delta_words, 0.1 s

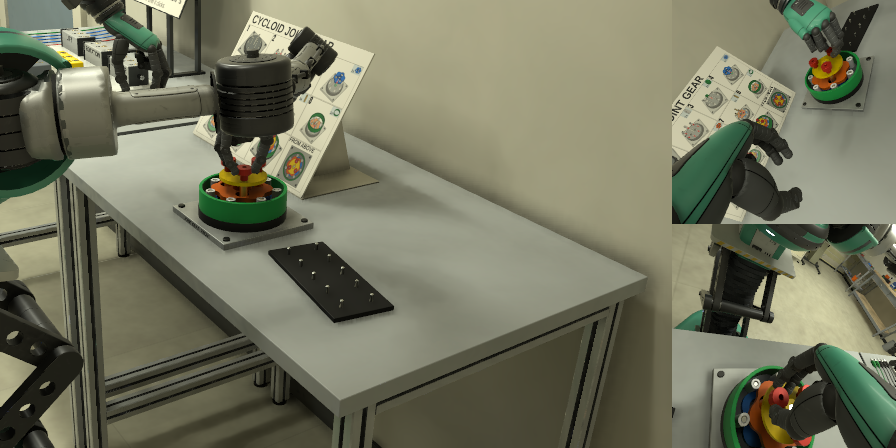R -119 505 1326, 0 100 -1, -100 0 -4, 18, tips 15 30 124, 24 62 126, 7 63 125, -10 40 59, -21 40 54. L -339 447 1547, 0 100 0, -100 0 10, 36, tips 15 -21 125, 24 -72 126, 6 -72 125, -10 -40 66, -21 -39 59. Base. Camera 1469, 3 41 91, 100 -7 0

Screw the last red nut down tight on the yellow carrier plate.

R right 1 near 2 cw 29 close 15t502516495i498491497m500492497r500501498l500500498 L right 0 tipaway 0 open 1t500500500i500500500m500500500r500500500l500500500 B500500500
